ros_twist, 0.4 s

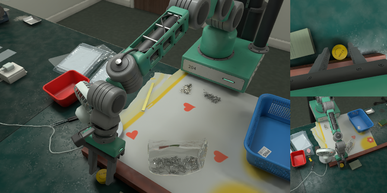R 779 -56 35, 29 1 -96, 4 -100 0, 51. Camera 995 249 681, -60 -41 -69, -56 83 -1

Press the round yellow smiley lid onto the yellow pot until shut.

twist: {linear: {x: 0.004, y: 0.001, z: 0.010}, angular: {x: -0.01, y: 0.01, z: 0.00}}
gripper: {position: 0.014}
